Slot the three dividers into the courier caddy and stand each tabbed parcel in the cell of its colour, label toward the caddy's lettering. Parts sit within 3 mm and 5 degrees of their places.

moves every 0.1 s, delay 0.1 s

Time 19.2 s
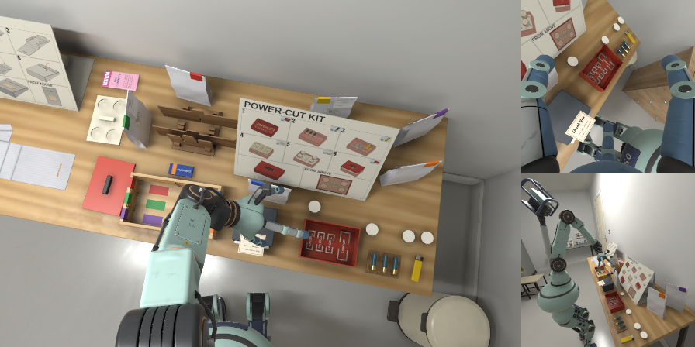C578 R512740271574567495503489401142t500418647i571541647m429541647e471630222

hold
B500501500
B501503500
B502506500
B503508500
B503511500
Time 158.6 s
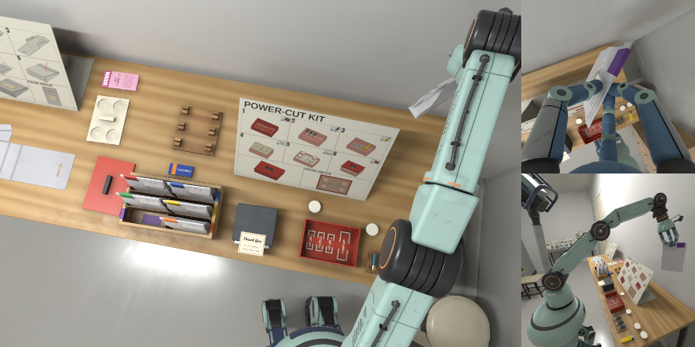C578 R604687340531592522554502416004t500483647i506504646m495504647e561657248

R448494482496482501500
R449498482497481501500
R450501483498481501500
R450501483499481501500
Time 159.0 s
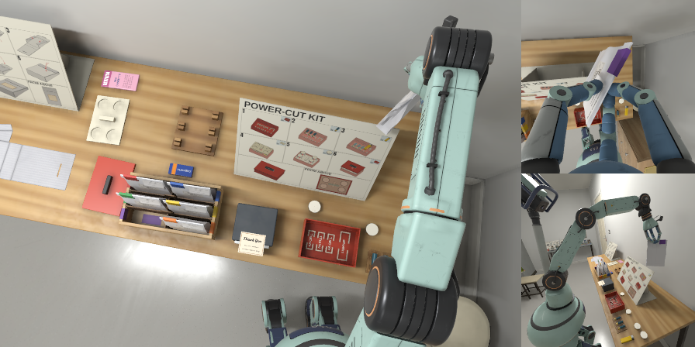C578 R579685332523594525577498436004t500483647i506504646m495504647e548638231

R450502483500481501500
R452502483501481501500
R452501484500480500500
R452501484500480500500
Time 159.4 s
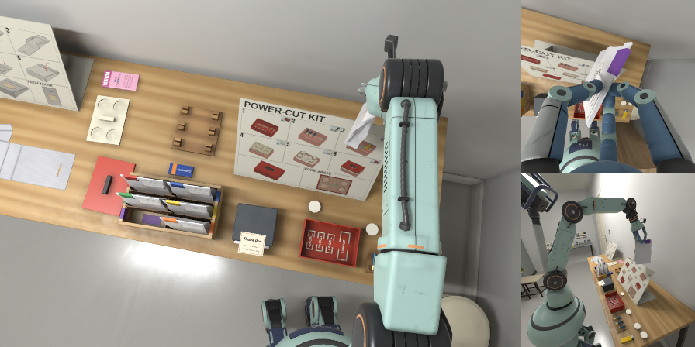C578 R560686325516594531590499457004t500483647i506504646m495504647e542631221

R452502484500480501500
R452502483500481501500
R452502483500481501500
R452501484500481501500
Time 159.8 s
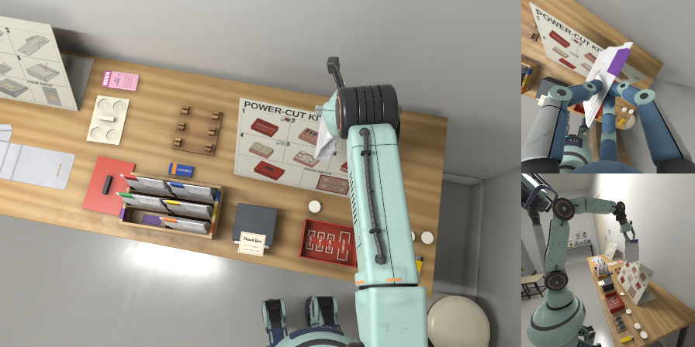C578 R539687318507594535599498485004t500483647i506504646m495504647e538627211

R453501485500480500500
R453502484500480500500
R452502484500481501500
R453502485500481501500
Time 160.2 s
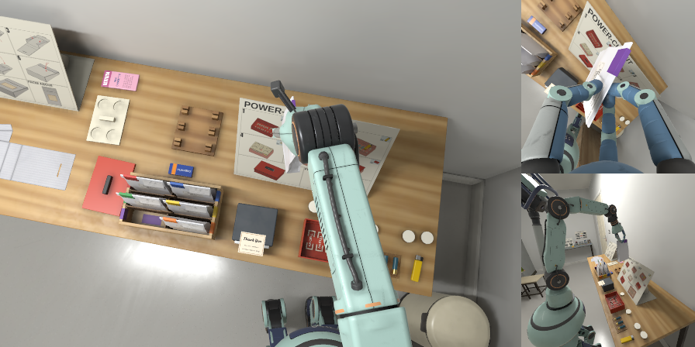C578 R518688312497593536599498515004t500483647i506504646m495504647e536624205

R452502485499480501500
R452502484499480501500
R452502484500481501500
R453501484500481501500
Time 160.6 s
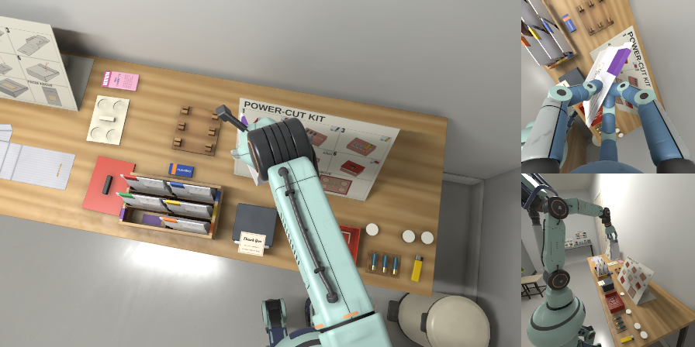C578 R496689305486594532590498543004t500483647i506504646m495504647e534624203

R453502484500480501500
R453502485500480500500
R452502485500481500500
R452502485500481501500
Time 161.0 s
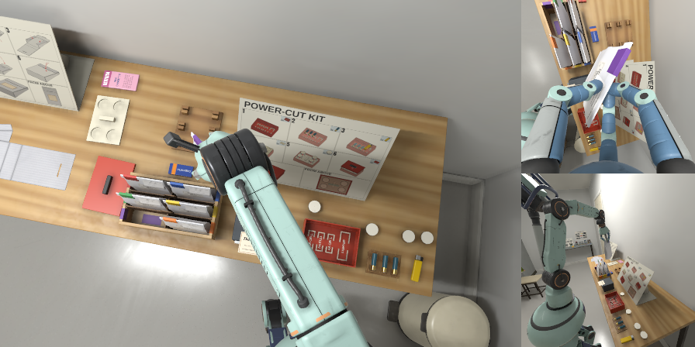C578 R475690298478594527574497568004t500483647i506504646m495504647e531625204

R452502485500480501500
R452502485500480501500
R451503484500480501500
R450504484500481501500
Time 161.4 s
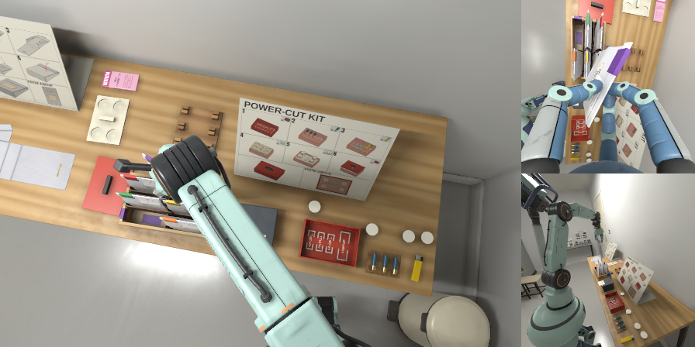C578 R454691291471593520551497586004t500483647i506504646m495504647e524627208

R449507484501481501500
R449512484501481501500
R451521484501484501500
R456530486500487501500
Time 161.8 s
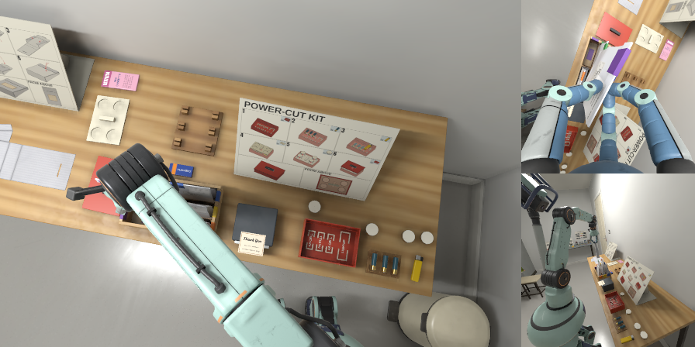C578 R432695284466593512525497597004t500483647i506504646m495504647e515631213

R468540490499491501500
R480549494499494501500
R492552497
R499551499
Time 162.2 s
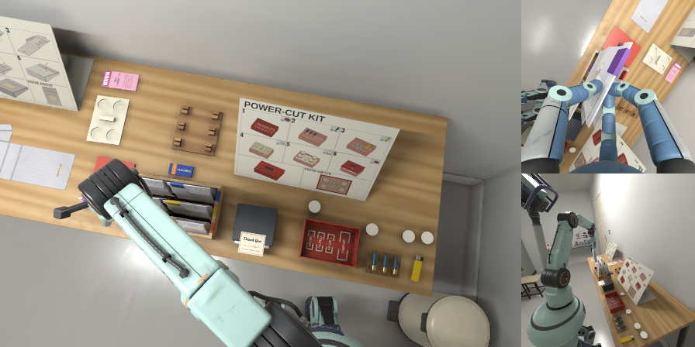C578 R419714280464593507513497599004t500483647i506504646m495504647e505637218

R501541500500500500500
R501529500
R500515500
R500504499
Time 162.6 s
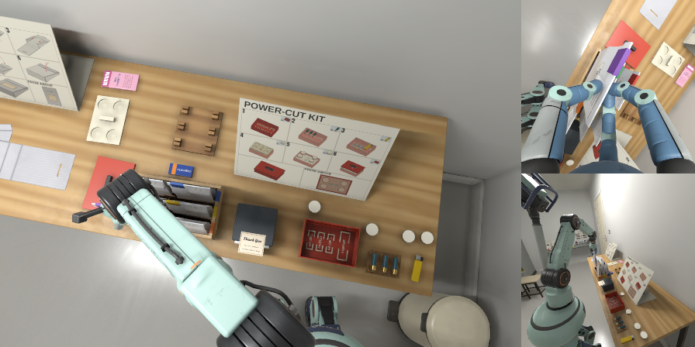C578 R419730280465593507513498599004t500483647i506504646m495504647e502640222

hold
hold
R502510501500502500500
R503520501500503500500
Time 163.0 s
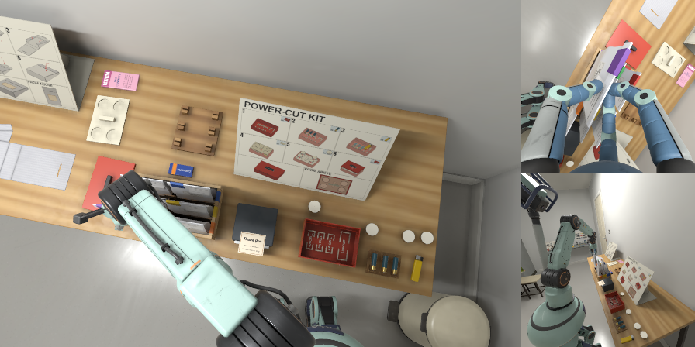C578 R419731280464593507513497599004t500483647i506504646m495504647e502640222

R502528501
R501530500
R500519500
R500506500
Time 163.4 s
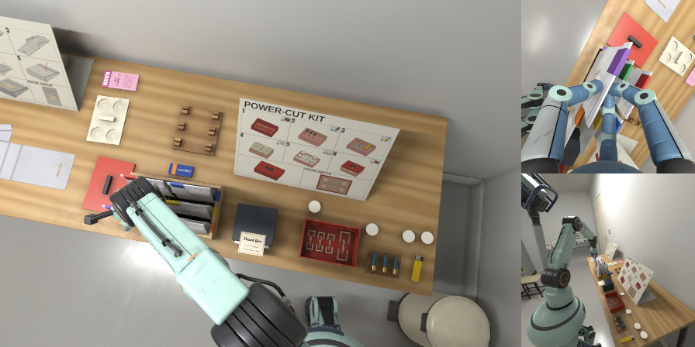C578 R420743280465593508515498599004t500483647i506504646m495504647e500643224

hold
hold
R500518500
R500535500
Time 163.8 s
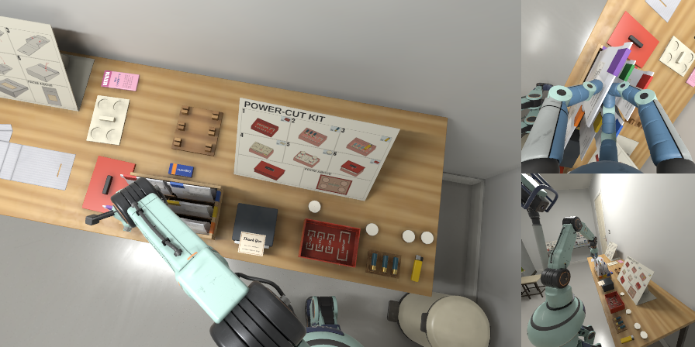C578 R420746280465593508515498599004t500483647i506504646m495504647e498645225

R500535501500501501500
R500525501
R501516500
R500509499
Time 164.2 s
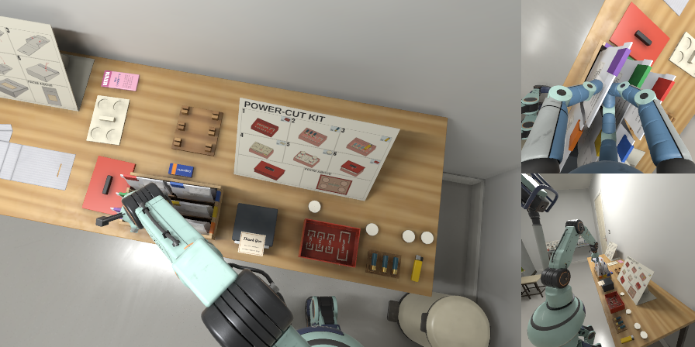C578 R419758280464593508516498599004t500483647i506504646m495504647e495649228

R500505499
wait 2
R500501500t500507497i493496495m508495495
R500501499t500499500i499500500m501500500
Rt500498500i502501500m498501500
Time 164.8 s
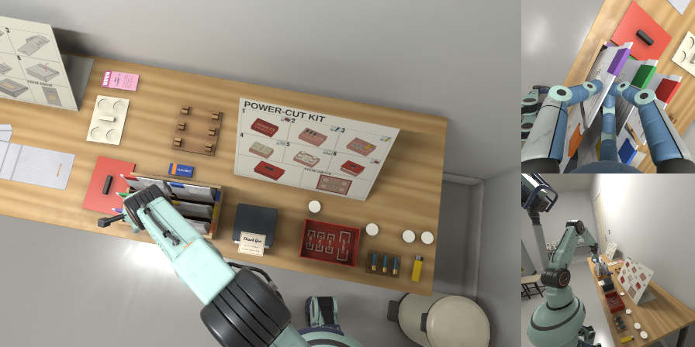C578 R419759280464593508516498599005t500483647i506504646m495505647e495650229

Rt500496500i503502500m496502500
Rt500492500i510506500m488506500
Rt500492499i510505500m487506499
R500500500t500498500m491504500
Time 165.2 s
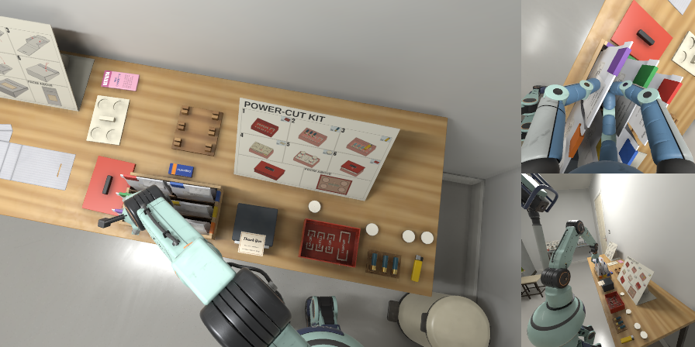C578 R419759280464593508516498599015t500478647i511507646m490507647e495650229

R500497500t500498500i508504500m492504500
R500486500t500488500i516509500m485508500
R502474498t500488500
R511465490m490505500
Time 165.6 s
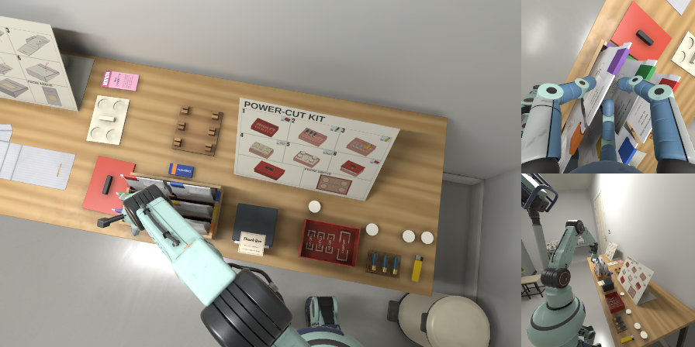C578 R419757280464593508516498599039t500470647i523513646m477514646e496649228

R520462482500499500500
R529465475
R535472471
R536477470
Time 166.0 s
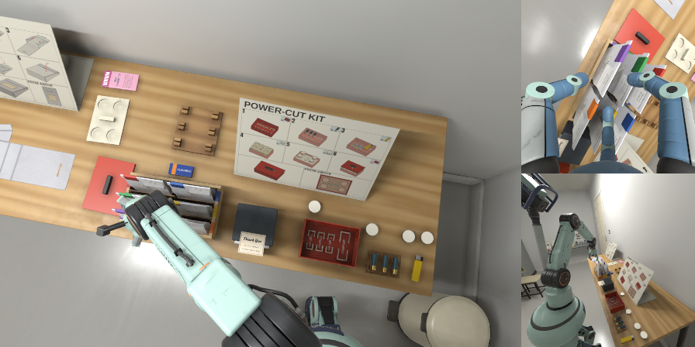C578 R427742273463593508515497599059t500462647i533519646m468519646e505637219

R534481471
R528485476499500499500
R519490483
R509496492
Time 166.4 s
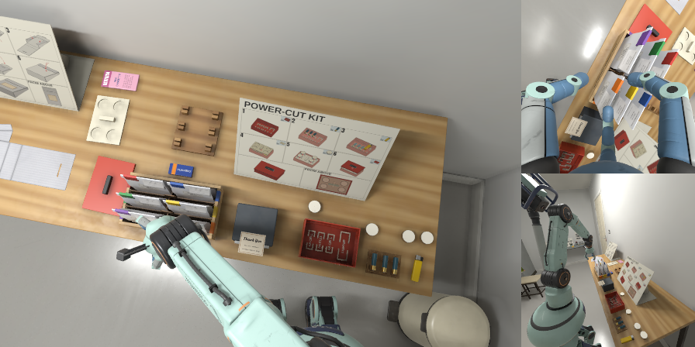C578 R442733261463593508516497599059t500462647i533519646m468519646e519628208

hold
R500500500
R500500500
hold
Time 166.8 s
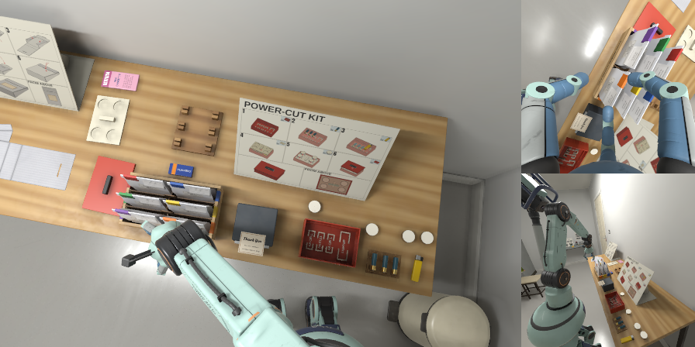C578 R444732258464593508515498599059t500462647i533519646m468519646e521626206

hold
hold
hold
hold
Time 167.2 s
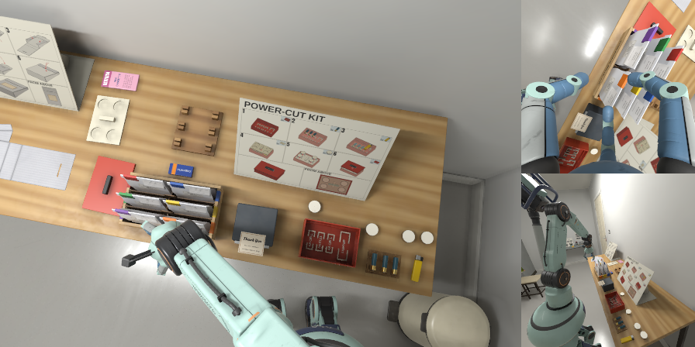C578 R444732258464593508515498599059t500462647i533519646m468519646e521626206

hold
hold
hold
hold
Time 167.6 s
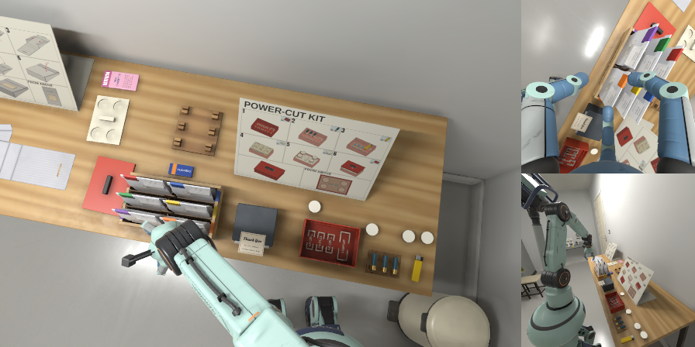C578 R444732258464593508515498599059t500462647i533519646m468519646e521626206

done
